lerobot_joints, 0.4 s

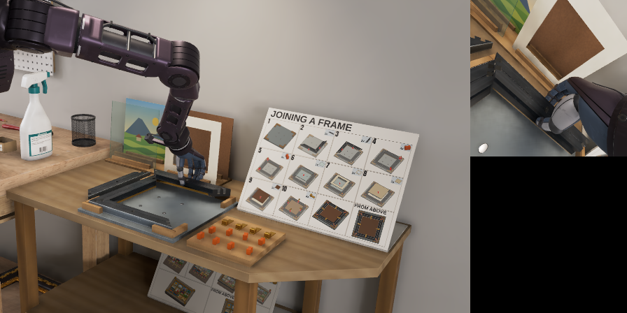R joints 71 57 -119 85 23 -33 93, 506 -343 41, -1 -3 -100, 98 -22 0, 31, tips 13 18 104, 18 61 105, 3 61 105, -11 61 102, -23 58 92. Torso joints 832. Base. Camera -920 -857 585, 92 24 -29, 27 -96 6
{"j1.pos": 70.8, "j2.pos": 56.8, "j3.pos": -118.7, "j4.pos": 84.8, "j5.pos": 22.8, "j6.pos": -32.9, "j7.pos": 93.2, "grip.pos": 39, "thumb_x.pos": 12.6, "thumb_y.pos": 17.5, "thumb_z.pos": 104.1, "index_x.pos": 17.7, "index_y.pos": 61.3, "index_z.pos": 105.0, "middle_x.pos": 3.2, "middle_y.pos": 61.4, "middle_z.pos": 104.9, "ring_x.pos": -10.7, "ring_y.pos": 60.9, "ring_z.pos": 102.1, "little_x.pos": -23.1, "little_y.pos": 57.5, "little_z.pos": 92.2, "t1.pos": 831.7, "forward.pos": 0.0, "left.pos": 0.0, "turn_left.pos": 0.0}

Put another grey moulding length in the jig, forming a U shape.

{"j1.pos": 69.2, "j2.pos": 56.5, "j3.pos": -117.9, "j4.pos": 84.2, "j5.pos": 21.3, "j6.pos": -32.7, "j7.pos": 94.4, "grip.pos": 20, "thumb_x.pos": 13.7, "thumb_y.pos": 40.6, "thumb_z.pos": 97.4, "index_x.pos": 17.4, "index_y.pos": 49.2, "index_z.pos": 102.2, "middle_x.pos": 3.7, "middle_y.pos": 55.5, "middle_z.pos": 103.4, "ring_x.pos": -10.4, "ring_y.pos": 58.4, "ring_z.pos": 101.3, "little_x.pos": -23.0, "little_y.pos": 58.2, "little_z.pos": 92.2, "t1.pos": 831.8, "forward.pos": -0.1, "left.pos": -0.2, "turn_left.pos": 0.0}
